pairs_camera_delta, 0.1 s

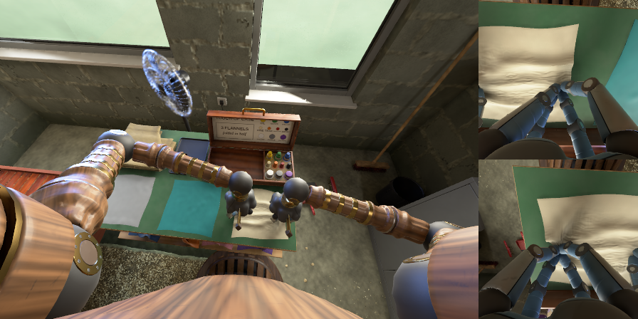R 185 251 843, 0 53 85, -66 -64 40, 2, tips 0 -7 178, 11 1 179, -2 15 177, -8 3 177. L 6 230 855, 0 53 85, -75 56 -35, 15, tips 0 21 179, 8 2 183, 0 -14 180, -8 2 182. Camera 1708, 0 -53 -85

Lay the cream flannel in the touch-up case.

R: position x=+0 y=+0 z=+1 rotation rx=+0.0 ry=+0.0 rz=+0.1 grip=-2 thumb thumb_x=+0 thumb_y=+24 thumb_z=-16 index index_x=-34 index_y=-1 index_z=-26 middle middle_x=+2 middle_y=-31 middle_z=-21 ring ring_x=+31 ring_y=-2 ring_z=-24 | L: position x=+1 y=+1 z=+2 rotation rx=-0.1 ry=+0.0 rz=+0.0 grip=-15 thumb thumb_x=+0 thumb_y=-5 thumb_z=+0 index index_x=-7 index_y=-2 index_z=-3 middle middle_x=-1 middle_y=+7 middle_z=-1 ring ring_x=+6 ring_y=-2 ring_z=-2
